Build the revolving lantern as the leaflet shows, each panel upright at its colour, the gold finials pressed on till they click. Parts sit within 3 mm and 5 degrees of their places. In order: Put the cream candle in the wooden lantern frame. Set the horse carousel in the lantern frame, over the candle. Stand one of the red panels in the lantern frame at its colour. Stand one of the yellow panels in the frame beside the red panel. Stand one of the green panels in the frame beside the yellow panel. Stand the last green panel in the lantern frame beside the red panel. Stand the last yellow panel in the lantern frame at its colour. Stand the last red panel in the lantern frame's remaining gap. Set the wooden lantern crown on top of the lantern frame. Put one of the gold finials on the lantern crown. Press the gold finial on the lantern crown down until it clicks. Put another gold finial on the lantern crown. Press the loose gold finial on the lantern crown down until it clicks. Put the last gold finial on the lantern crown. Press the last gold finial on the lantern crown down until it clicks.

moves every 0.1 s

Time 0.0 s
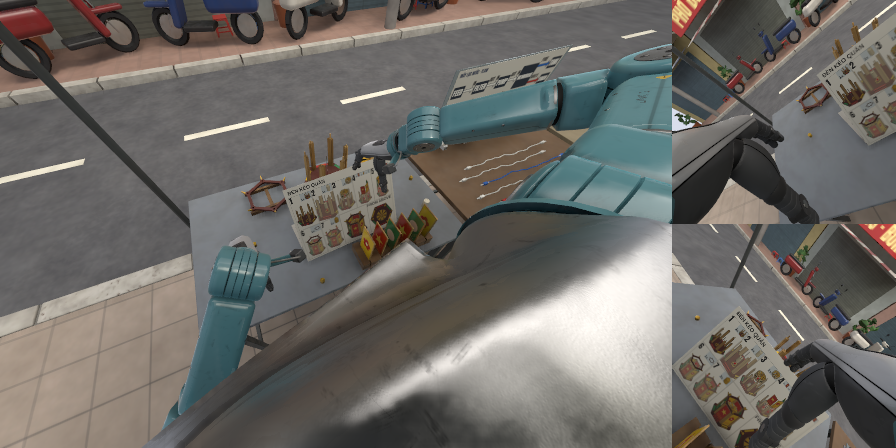C556 R523617366500600500438500578096t515488623i521606624m504606625e600537323 L453624301500600500562500422096t515512623i521394624m504394625e446609220 E462556

hold
R498492501
R496481503
R494468506
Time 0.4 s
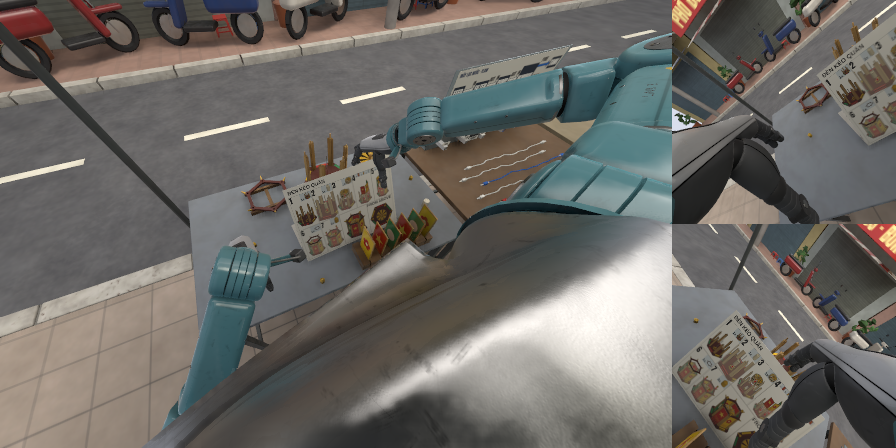C556 R522611367500600500438500578096t515488623i521606624m504606625e599535323 L453624300500600500562500422096t515512623i521394624m504394625e446609220 E462556

R491457508
R487457513e490472505
R481465519e480471512
R478477521
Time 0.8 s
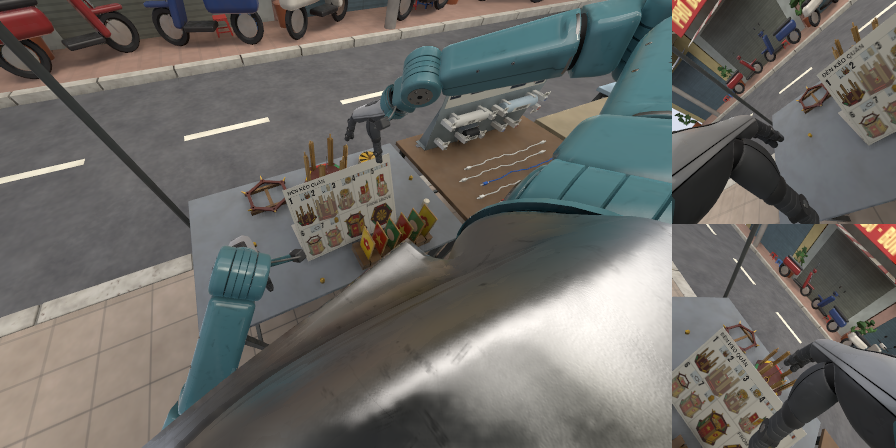C556 R515595374500600500438500578096t515488623i521606624m504606625e594522326 L453624301500600500562500422096t515512623i521394624m504394625e446609220 E462556

R478490519
R484498514
R493500506
hold
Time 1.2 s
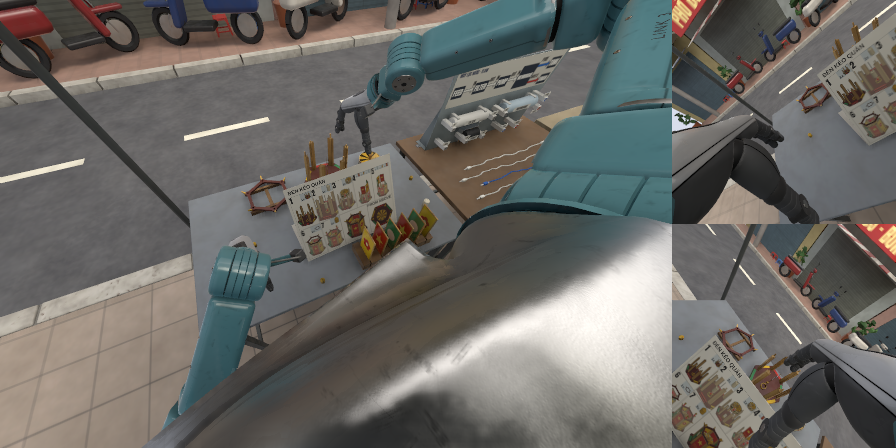C556 R510594378500600500438500578096t515488623i521606624m504606625e585515330 L453624300500600500562500422096t515512623i521394624m504394625e446609220 E462556

hold
hold
hold
Le491498503
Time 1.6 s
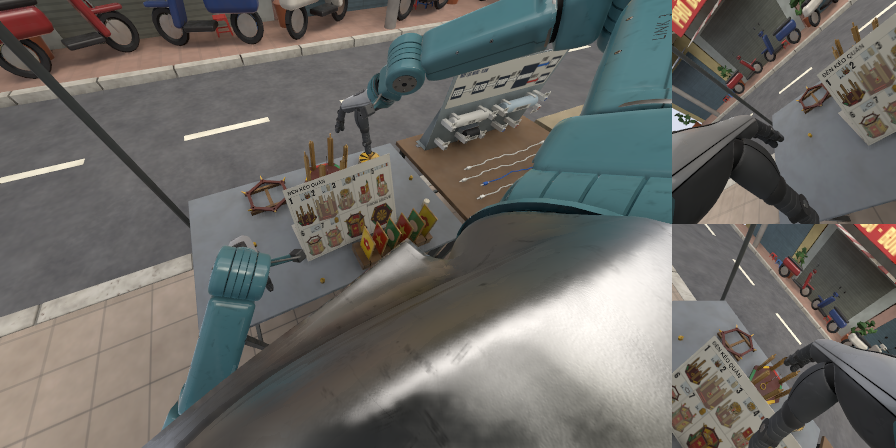C556 R510594378500600500438500578096t515488623i521606624m504606625e585516330 L453624300500600500562500422096t515512623i521394624m504394625e446609220 E462556

Le481496505
Le481496505
hold
hold
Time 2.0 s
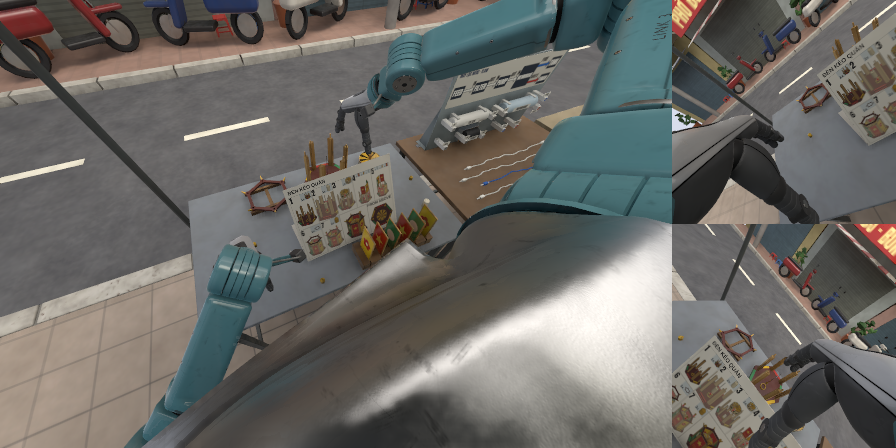C556 R510594378500600500438500578096t515488623i521606624m504606625e585516330 L453624300500600500562500422096t515512623i521394624m504394625e440608222 E462556

hold
B502498501
B510491503
B520482507
B530474511
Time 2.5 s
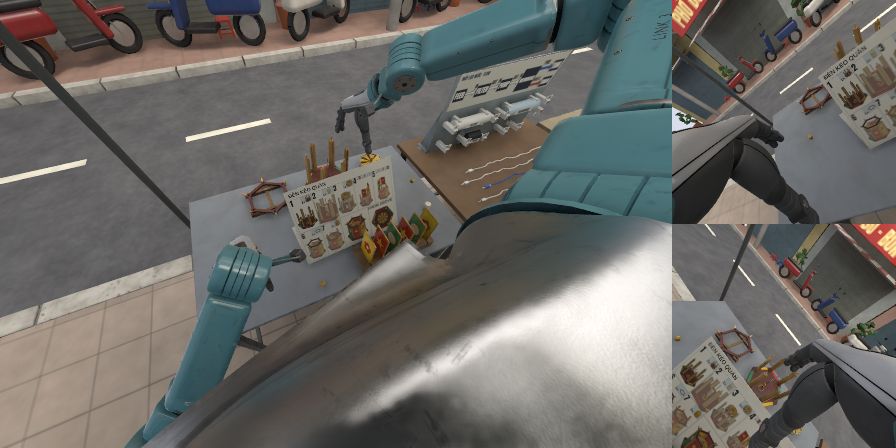C555 R510593379500600501438500578096t515488623i521606624m504606625e586516332 L453624301500600501562501422096t515512623i521394624m504394625e440608223 E462556

B537468513
B542463514
B545461516
B545462516
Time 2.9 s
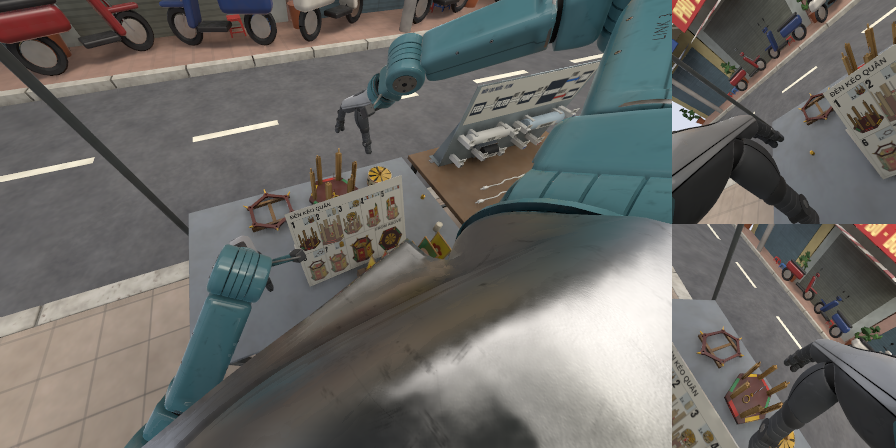C556 R510594378500600500438500578096t515488623i521606624m504606625e585516335 L453624301500600500562500422096t515512623i521394624m504394625e440608225 E462556

B541464514
B535469512
B528476510
B518484507
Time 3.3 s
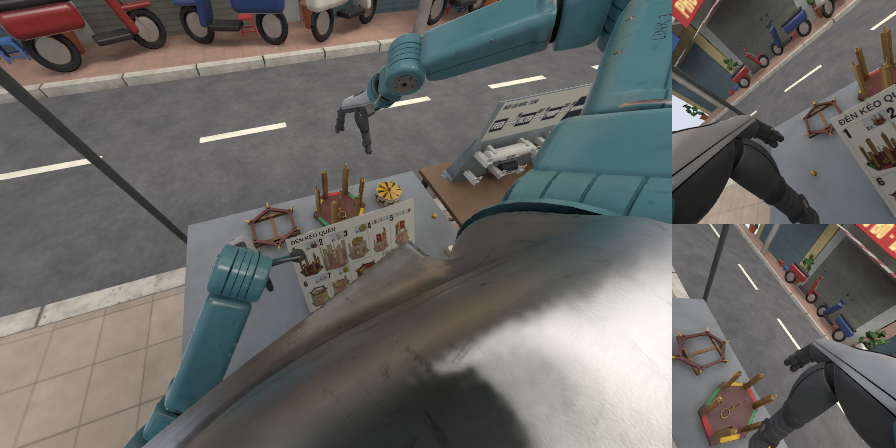C556 R510594378500600500438500578096t515488623i521606624m504606625e585516329 L453624300500600500562500422096t515512623i521394624m504394625e440608221 E462556

B508493503
hold
hold
hold
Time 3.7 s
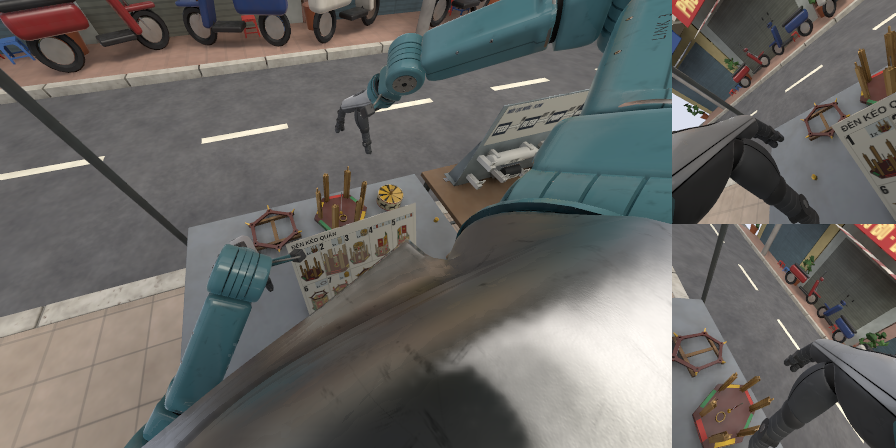C556 R510593378500600500438500578096t515488623i521606624m504606625e585516331 L453624301500600500562500422096t515512623i521394624m504394625e440608222 E462556

hold
hold
hold
hold
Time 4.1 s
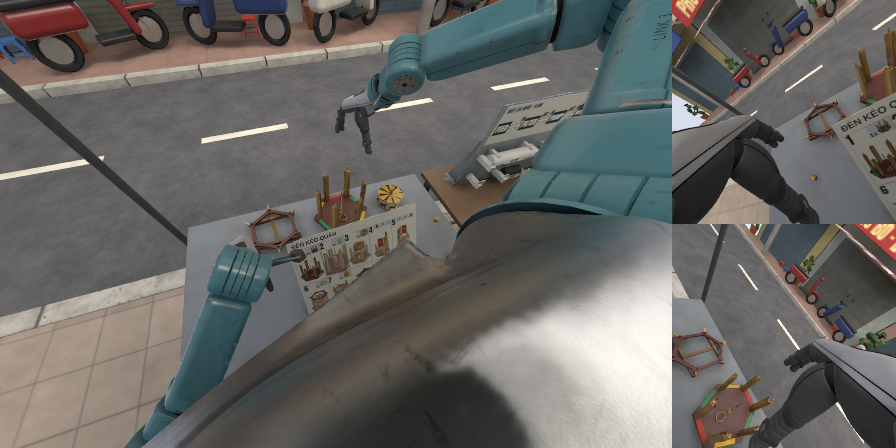C556 R510594378500600500438500578096t515488623i521606624m504606625e585516330 L453624300500600500562500422096t515512623i521394624m504394625e440608221 E462556

hold
R500503500 L500503500
R500508501e500508500 L500508501e500508500
R500514500e501515500 L500514500e500515501
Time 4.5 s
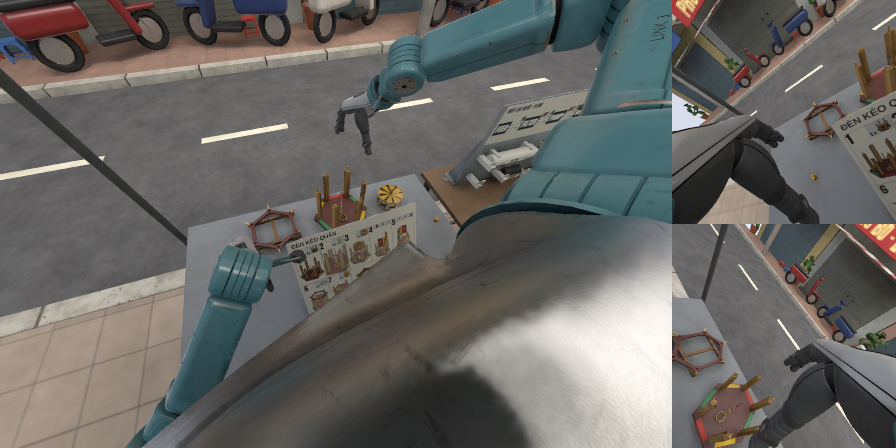C556 R510594378500600500438500578096t515488623i521606624m504606625e585516330 L453625300500600500562500422096t515512623i521394624m504394625e440608221 E462556

R500519500e501521500 L500519500e500520501
R500523500e500523501 L500523500e500521499
R500526500e499523502 L500525500e500522498
R500525500e499523502 L500524500e499522499
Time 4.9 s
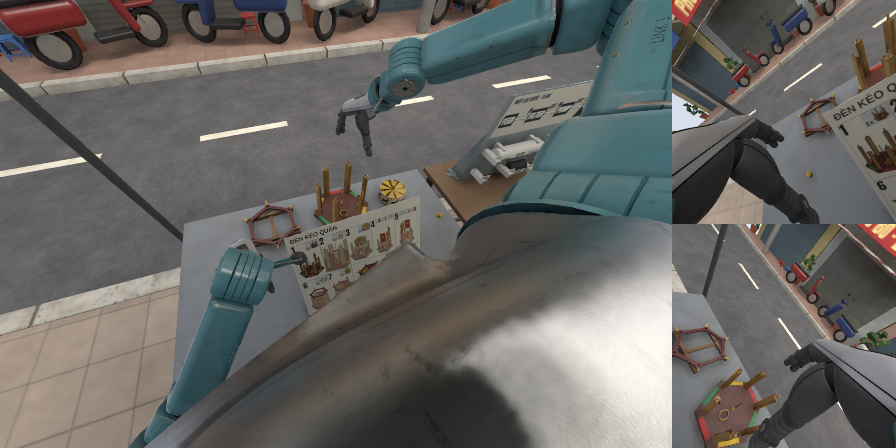C556 R511595378500600500438500578096t515488623i521606624m504606625e586517330 L453626300500600500562500422096t515512623i521394624m504394625e440609220 E462556

R500522500e500523501 L500522500e499522500
R500521500e501523501 L500521500e500522501
R500521500e501523501 L500521500e500522501
R500521500e501523501 L500521500e500522501
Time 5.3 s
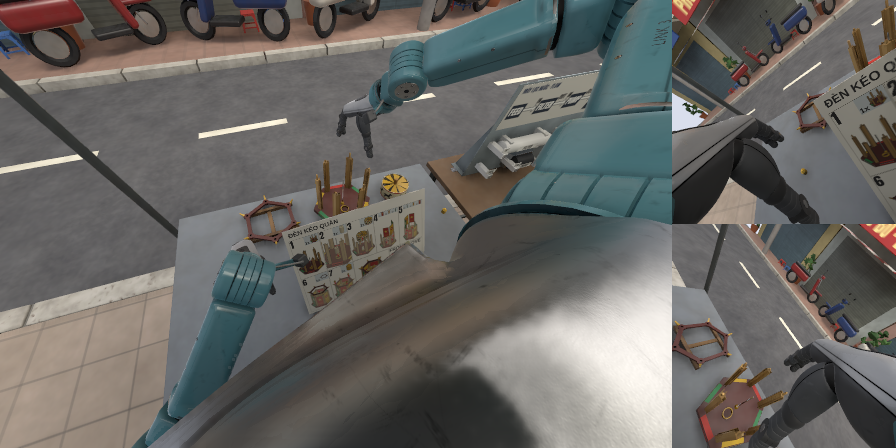C556 R511596377500600500438500578096t515488623i521606624m504606625e587517330 L454626299500600500562500422096t515512623i521394624m504394625e441609220 E462556

R500521500e501523501 L500521500e499522501
R500521500e501523501 L500521500e499522501
R500521500e501524501 L500521500e499522501
R500522500e501524501 L500521500e500522501
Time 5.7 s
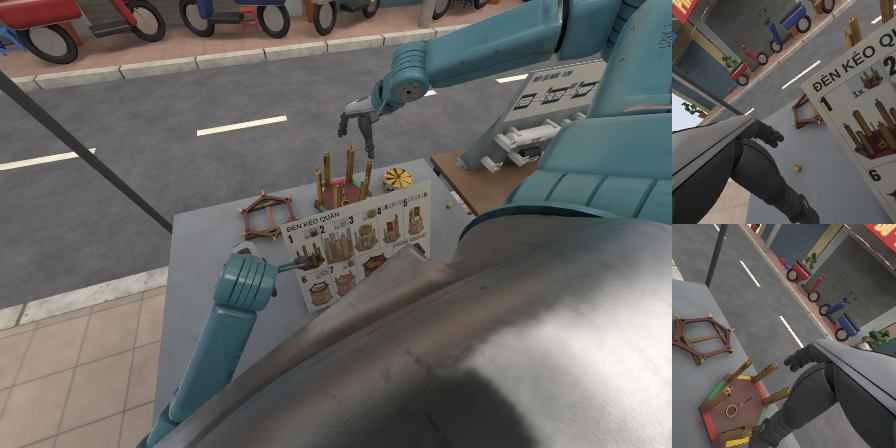C556 R512595376500600500438500578096t515488623i521606624m504606625e588518329 L455626298500600500562500422096t515512623i521394624m504394625e441609219 E462556

R500521500e501524501 L500521500e500522501
R500519500e502524500 L500520500e500522502
R500519500e502525500 L500520500e499522502
R500517500e503525500 L500517500e499521503
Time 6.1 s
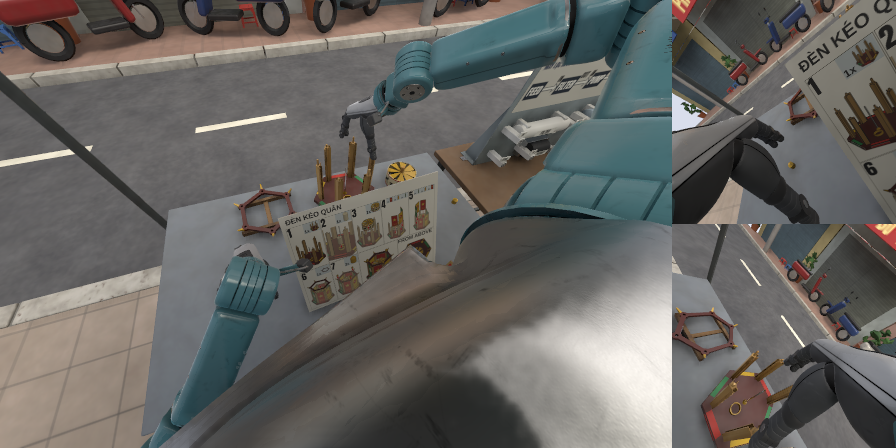C556 R513595374500600500438500578096t515488623i521606624m504606625e590519328 L456626297500600500562500422096t515512623i521394624m504394625e442609218 E462556

R500512500e503521499 L500512500e499518504
R500506500e502511499 Le500510503
L500501500
hold
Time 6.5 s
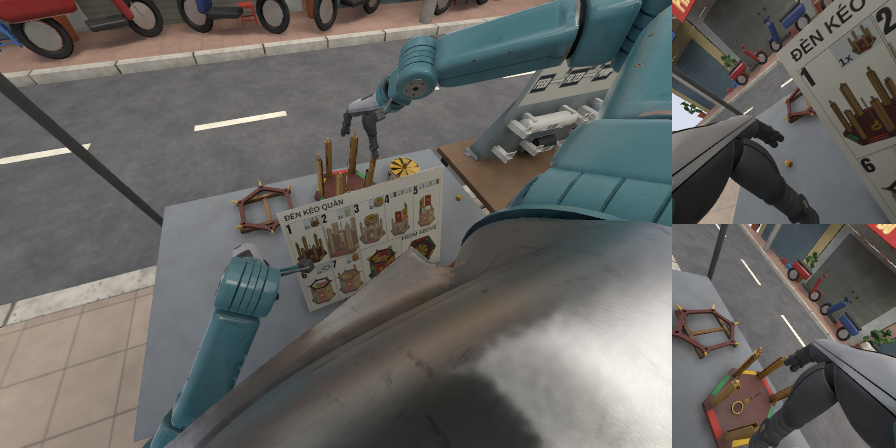C556 R514593374500600500438500578096t515488623i521606624m504606625e592520326 L457623296500600500562500422096t515512623i521394624m504394625e443609218 E462556

hold
hold
R500500500
hold
Ri501500500
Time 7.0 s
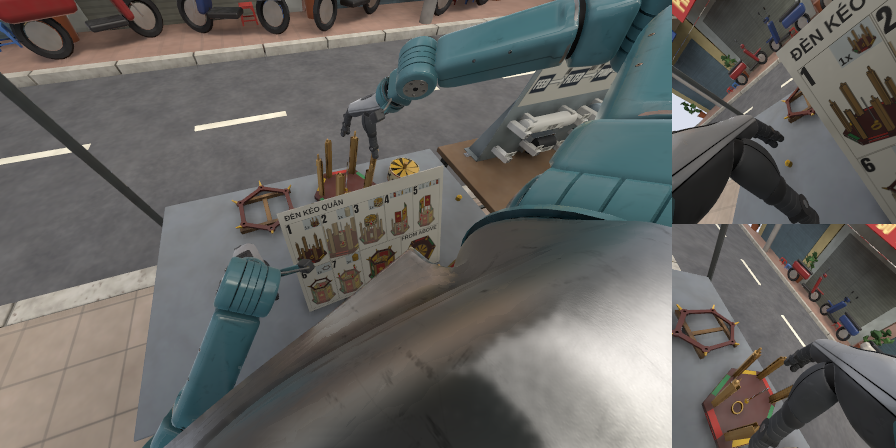C556 R514593374500600500438500578096t515488623i521606624m504606625e592520327 L457624296500600500562500422096t515512623i521394624m504394625e443609218 E462556

Ri502500500m501500500
Rm502500500
Ri502500500m502500500
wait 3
R513498501500499499500t500501500i500497501m500499500
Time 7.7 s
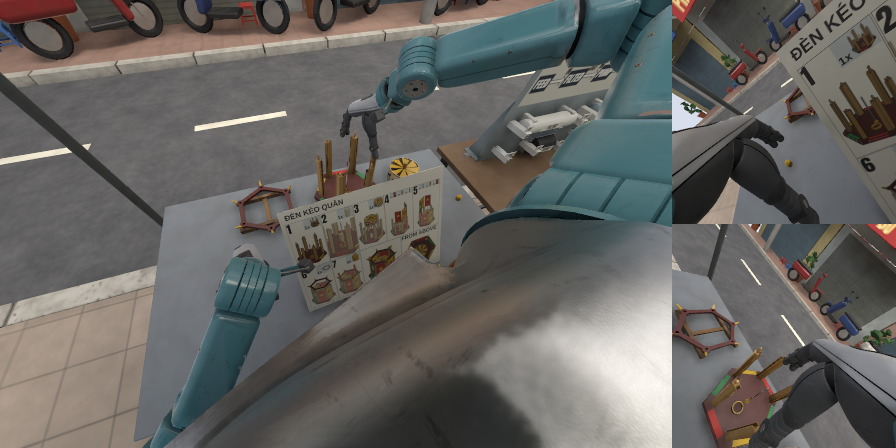C556 R515593374500600500438500578096t515488623i524605624m506606625e592520327 L457624296500600500562500422096t515512623i521394624m504394625e443609218 E462556

R525495501499498499500t500506501i500490501m500493500e521512485
R532493501499497499500t500511501i500486501m500488500e519497481
R534492501499496499500t500515501i500488500m500488500e512478480
R538492501499496498500t500513500i500490499m500488500
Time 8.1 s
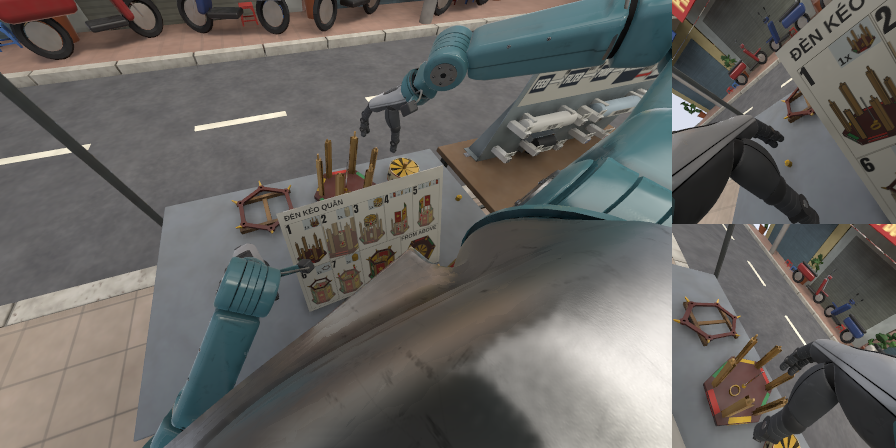C556 R526591374501600499434502575081t515498624i524592626m506596625e599519319 L457624296500600500562500422096t515512623i521394624m504394625e443609218 E462556

R545491502499497498500t500512500i500489500m500488500
R551489503499497498500t500513500i500488500m500488500
R552489503499496498500t500512500i500489500m500488500
R552491501499495497500t500504500i500495500m500494500
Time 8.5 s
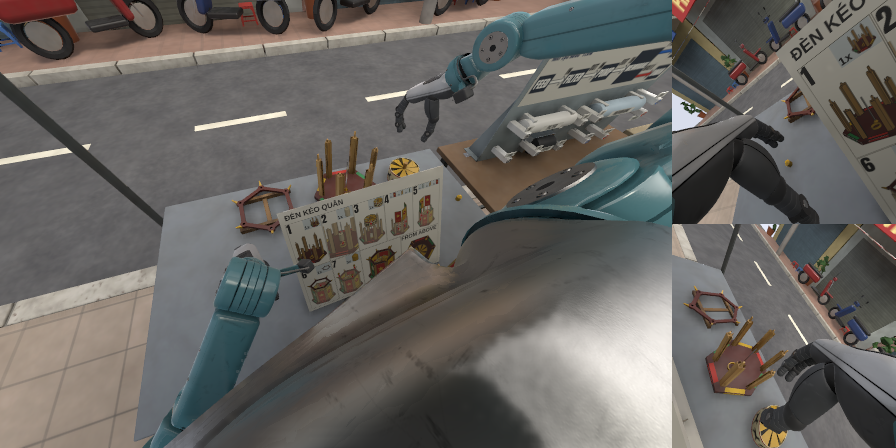C556 R550586375504600498430504571049t515515624i524577625m506580625e604510308 L457624296500600500562500422096t515512623i521394624m504394625e443609218 E462556

R551495499498494497500t500503500i500497500m500495500
R551501496498494497500t500502500m500496500
R549510491499494497500t500503500
R545519487499494497500t500507499i500496499m500496499
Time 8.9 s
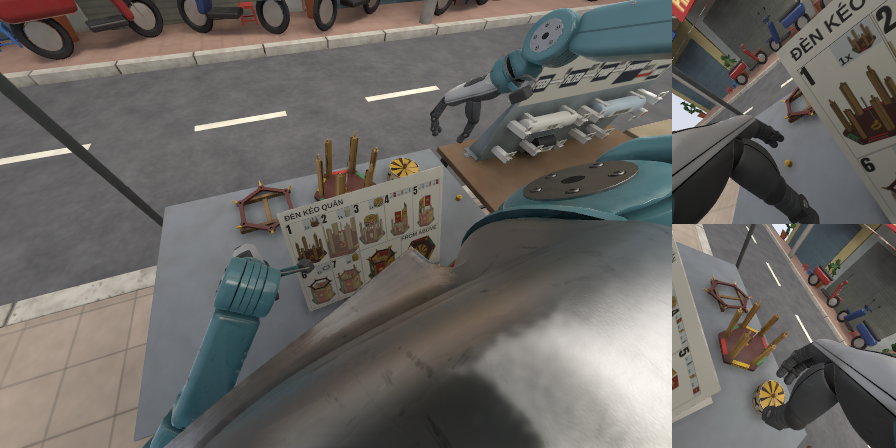C556 R571587373508600497425508565044t515517624i524576625m506576625e611513299 L457624296500600500562500422096t515512623i521394624m504394625e443609218 E462556

R539527483499495497500t499500500i500499500m500499500
R534533480499495497500t499500500
R531537478499495497500t500498500
R529538478499495498500i500501500
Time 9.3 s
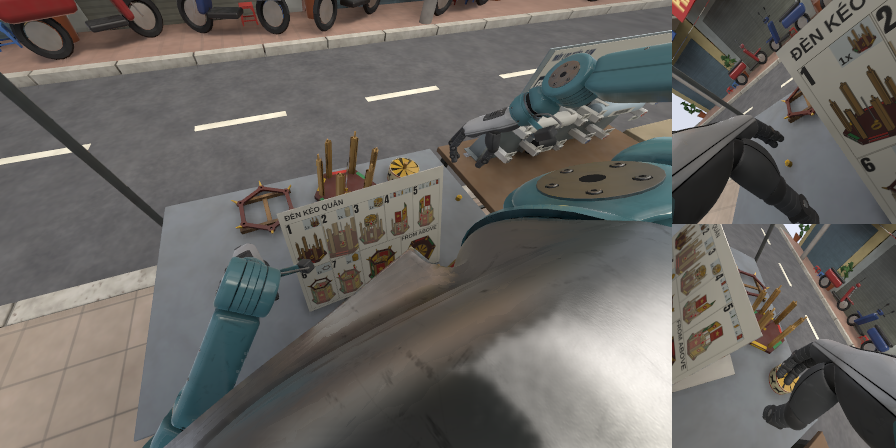C556 R586602364511599496420511559042t515518624i524575625m506575625e615517293 L457624296500600500562500422096t515512623i521394624m504394625e443609218 E462556

R528539478499495498500
R527539478499495497500
R527539478499496497500
R528538477499496498500
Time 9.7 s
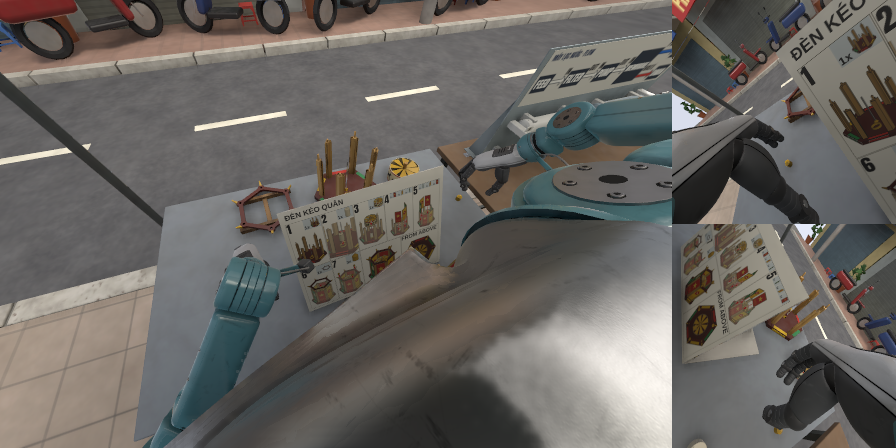C556 R598619354514599496417514554042t515518624i524575625m506575625e617524290 L457624296500600500562500422096t515512623i521394624m504394625e443609218 E462556

R528538477499495498500
R528538477499495497500
R527538478499495497500
R525535480499496498500e502521498
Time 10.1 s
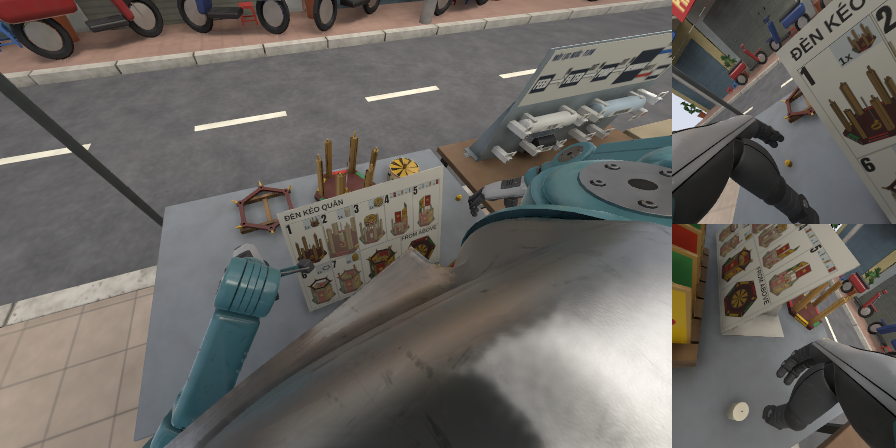C556 R610635345518598496414518547042t515518624i524575625m506575625e619533288 L457624296500600500562500422096t515512623i521394624m504394625e443609218 E462556

R520528484499497498500e501518499
R514519488500498498500
R506509494
hold
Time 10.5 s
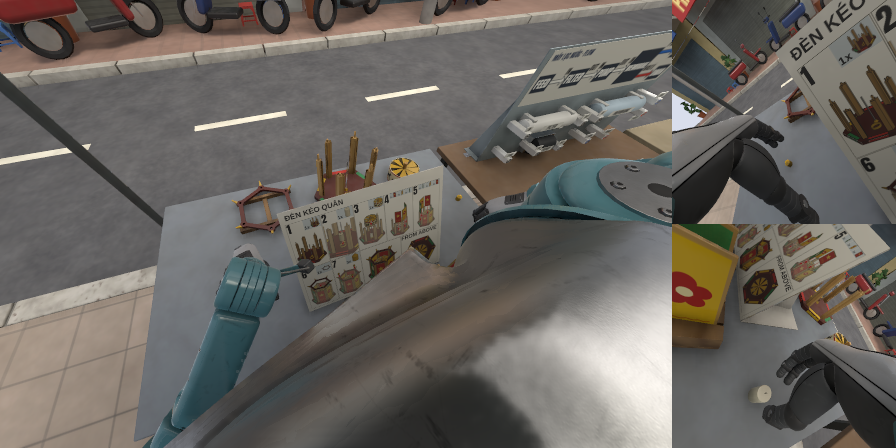C556 R615642341520598496413519545042t515518624i524575625m506575625e619539286 L457624296500600500562500422096t515512623i521394624m504394625e443609218 E462556

R500500500
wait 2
R500507500e500508500
R500514499500499501500e500516498
R500518499e499519500 Le501500500
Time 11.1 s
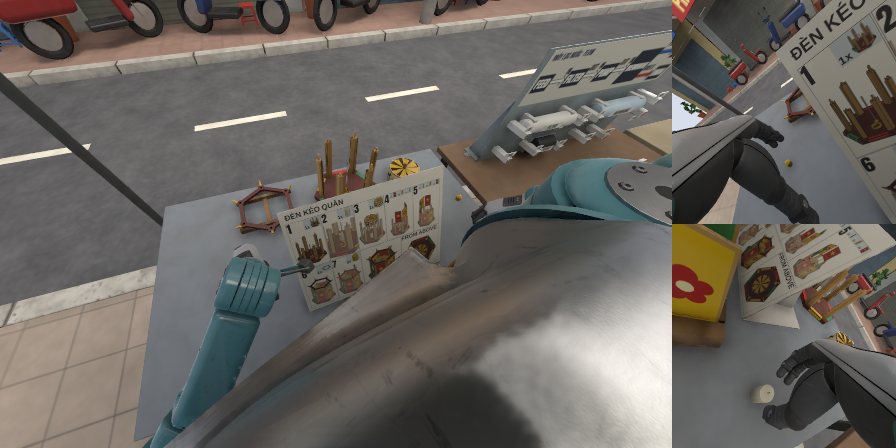C556 R615645340519598496413519545042t515518624i524575625m506575625e619542286 L457624296500600500562500422096t515512623i521394624m504394625e443609218 E462556

R501518499e498518500
R500517500e498519499
R500515500e498518497
R500509500e499512499
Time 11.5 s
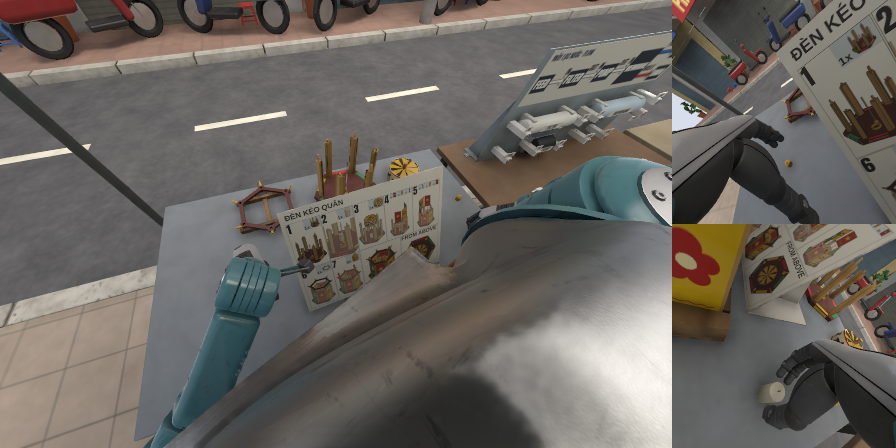C556 R615652340519598496412518544042t515518624i524575625m506575625e619550286 L457624296500600500562500422096t515512623i521394624m504394625e443609218 E462556

Re500504500
hold
hold
Rt500502500i500498500m500497500
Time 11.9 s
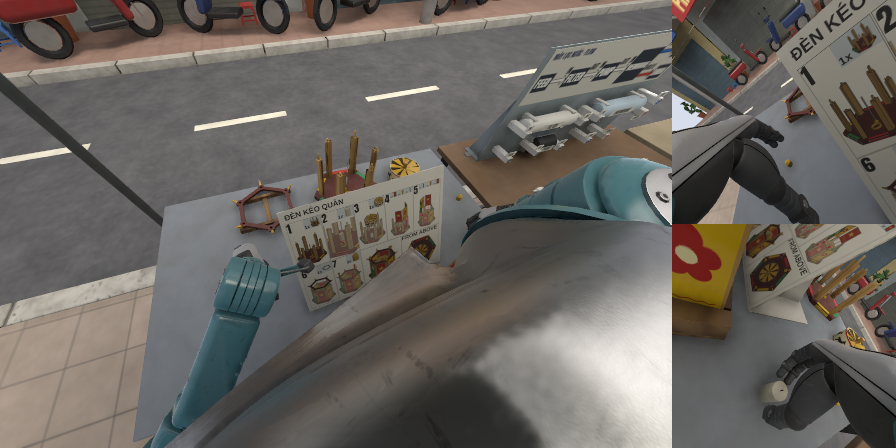C556 R615652340519598496412519544042t515518624i524575625m506575625e619551285 L457623296500600500562500422096t515512623i521394624m504394625e443609218 E462556

Rt500505500i500495500m500495500
hold
Rt500504500i500496500m500495500
Rt500503500i500496500m500495500
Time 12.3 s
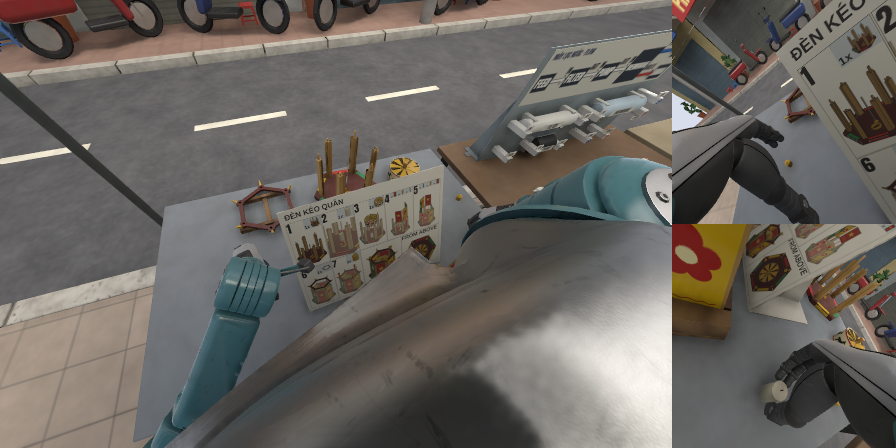C556 R615652340519598496412519544032t515523624i524570625m506569625e619551285 L457623296500600500562500422096t515512623i521394624m504394625e443609218 E462556

Rt500503500i500496500m500495500
Rt500503500i500496500m500495500
Rt500504500i500496500m500495500
Rt500504500i500496500m500495500
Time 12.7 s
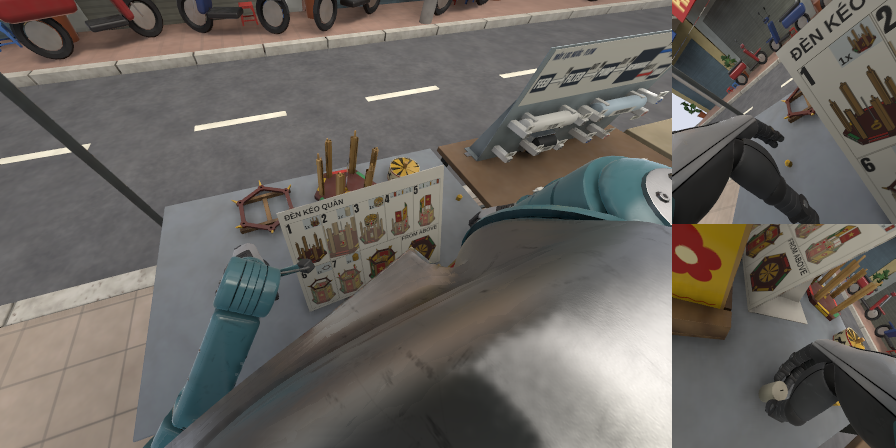C556 R615652340519598496412519544023t515526624i524565625m506563625e619551285 L457623296500600500562500422096t515512623i521394624m504394625e443609218 E462556

Rt500504500i500495500m500495500
Rt500499500i500495500m501500500
Rt500509498i499497499m500496498
Rt501519495i499493498m500492496
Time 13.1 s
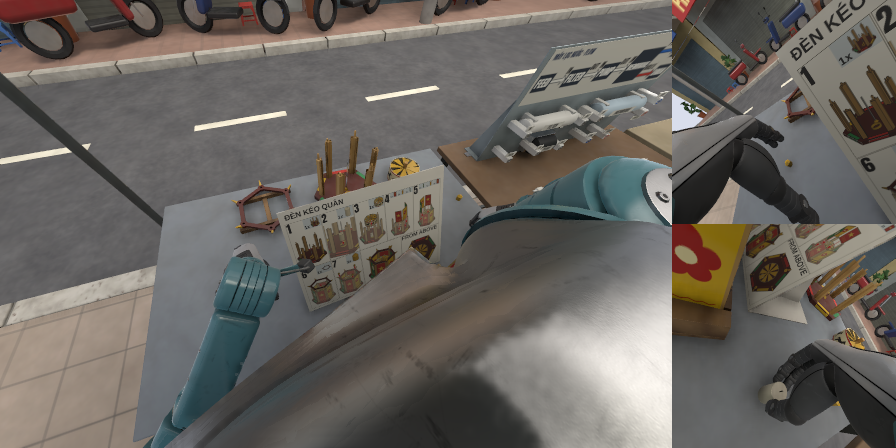C556 R615652340519598496412518544021t515527624i524563625m506561625e619551285 L457623296500600500562500422096t515512623i521394624m504394625e443609218 E462556

Rt502524492i498492496m499490495
Rt502517495i499493497m500492496
Rt502518495i498491497m499490496
Ri498490497m500489496
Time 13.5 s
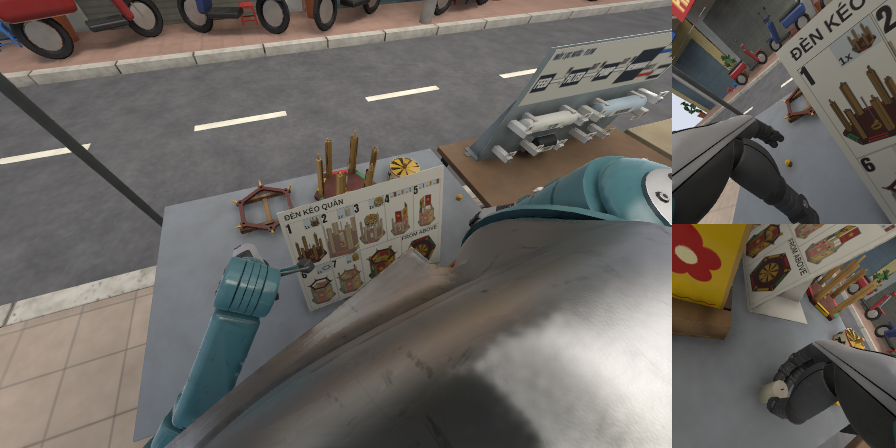C556 R615652340519598496412518544019t515529624i524564625m506562625e619550285 L457623296500600500562500422096t515512623i521394624m504394625e443609218 E462556

Ri498489497
Rt502519494
R500499499t502520494m499489495
R500493499t502521494
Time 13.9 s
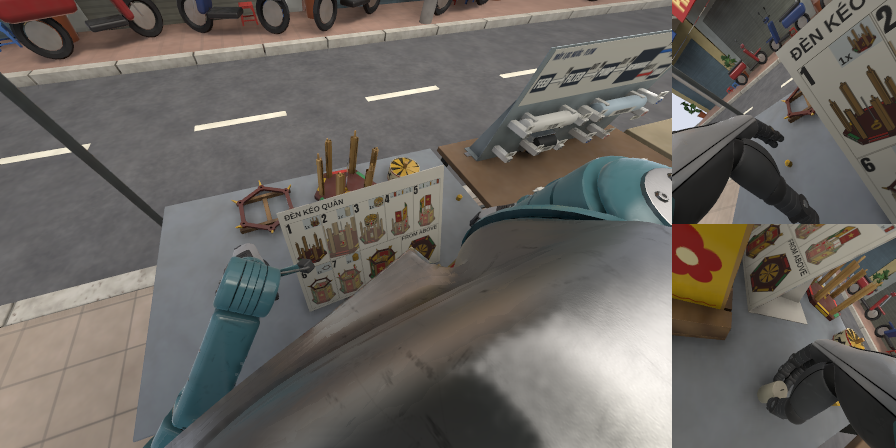C556 R615652340519598496412518544018t515529624i524563625m506561626e619550285 L457623295500600500562500422096t515512623i521394624m504394625e443609218 E462556

R500486500m499488495
R500480500t502521493i499489497
R500477500t502522492i498488496m500488494
R500479500
